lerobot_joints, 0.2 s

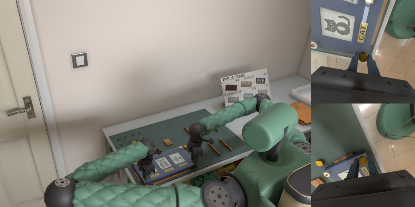R joints 86 32 -92 131 -95 90 23, 512 7 58, 0 0 -100, -97 24 0, 25. L joints 115 68 -124 138 87 -76 -23, 516 307 57, 0 1 -100, -100 1 0, 25. Torso joints 495. Base. Camera -443 774 1188, 75 -40 -53, -47 -88 1
{"right_j1.pos": 85.6, "right_j2.pos": 31.5, "right_j3.pos": -91.5, "right_j4.pos": 130.7, "right_j5.pos": -95.4, "right_j6.pos": 89.7, "right_j7.pos": 22.9, "right_grip.pos": 22, "left_j1.pos": 114.9, "left_j2.pos": 68.4, "left_j3.pos": -124.2, "left_j4.pos": 137.9, "left_j5.pos": 87.3, "left_j6.pos": -76.4, "left_j7.pos": -23.3, "left_grip.pos": 22, "t1.pos": 495.0, "forward.pos": 0.0, "left.pos": 0.0, "turn_left.pos": 0.0}

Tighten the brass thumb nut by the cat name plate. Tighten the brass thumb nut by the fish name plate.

{"right_j1.pos": 84.8, "right_j2.pos": 31.5, "right_j3.pos": -90.7, "right_j4.pos": 130.8, "right_j5.pos": -96.3, "right_j6.pos": 90.3, "right_j7.pos": 50.9, "right_grip.pos": 14, "left_j1.pos": 115.3, "left_j2.pos": 68.3, "left_j3.pos": -124.8, "left_j4.pos": 137.8, "left_j5.pos": 87.7, "left_j6.pos": -75.7, "left_j7.pos": -51.4, "left_grip.pos": 14, "t1.pos": 494.7, "forward.pos": 0.0, "left.pos": 0.1, "turn_left.pos": 0.0}
